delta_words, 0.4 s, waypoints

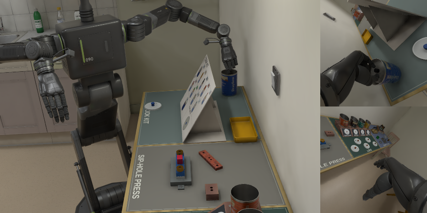R -394 589 1246, 1 100 0, 43 0 -90, 96, tips 15 -12 123, 21 106 124, 4 106 125, -13 107 122, -28 104 102. L 308 796 2015, 21 98 -2, 12 0 99, 11, tips 15 -28 124, 15 -66 125, 7 -43 74, -10 -39 65, -21 -39 59. Base. Camera 925, -4 43 90, 100 8 0

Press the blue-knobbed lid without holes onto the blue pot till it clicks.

R right 0 L left 4 up 25 tipaway 0 open 7t500505500i500495500m500500500r500499502l501500500 B500500500
